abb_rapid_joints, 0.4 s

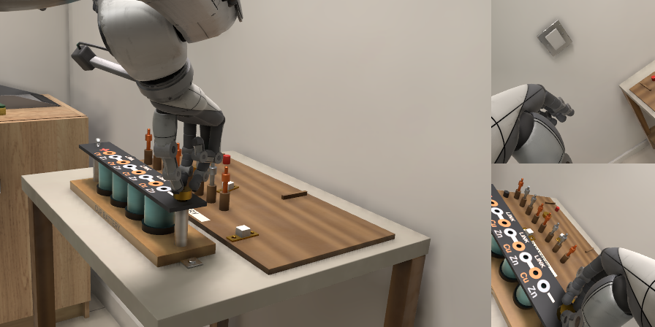R joints 110 97 -105 129 -92 46 -147, 469 -260 106, 0 0 -100, 91 42 0, 7, tips 17 40 132, 25 62 134, 6 65 134, -11 44 68. L joints 77 90 -36 125 91 -92 57, 539 341 305, 0 0 -100, -100 0 0, 104, tips 9 10 133, 25 -112 135, 6 -113 135, -11 -113 131. Torso joints 588. Base. Camera 111 -868 343, 58 77 -28, 81 -59 7
T_ROB_R: MoveAbsJ [110.5,97.4,-105.3,129.5,-92.4,45.7,-147.4], vmax, fine, tool0;
T_ROB_R: g_MoveTo 7.4;
T_ROB_R: Set_thumb [17.0,39.9,132.2];
T_ROB_R: Set_index [25.0,62.3,133.9];
T_ROB_R: Set_middle [6.1,64.6,134.2];
T_ROB_R: Set_ring [-10.6,43.7,68.4];
T_ROB_L: MoveAbsJ [77.4,90.0,-35.8,125.3,91.3,-91.5,56.6], vmax, fine, tool0;
T_ROB_L: g_MoveTo 103.7;
T_ROB_L: Set_thumb [8.8,10.0,133.1];
T_ROB_L: Set_index [24.9,-112.4,134.9];
T_ROB_L: Set_middle [6.5,-112.6,135.3];
T_ROB_L: Set_ring [-11.3,-113.2,131.3];
Set_torso [587.6];
Set_base [0.0,0.0,0.0];

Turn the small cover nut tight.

T_ROB_R: MoveAbsJ [109.6,97.1,-105.6,129.5,-93.5,44.9,-146.7], vmax, fine, tool0;
T_ROB_R: g_MoveTo 0.0;
T_ROB_R: Set_thumb [19.0,65.1,120.9];
T_ROB_R: Set_index [22.6,49.4,128.6];
T_ROB_R: Set_middle [5.7,52.4,128.3];
T_ROB_R: Set_ring [-10.6,44.3,63.6];
T_ROB_L: MoveAbsJ [77.5,89.8,-35.9,125.1,91.2,-91.7,56.5], vmax, fine, tool0;
Set_base [0.0,-0.2,0.0];
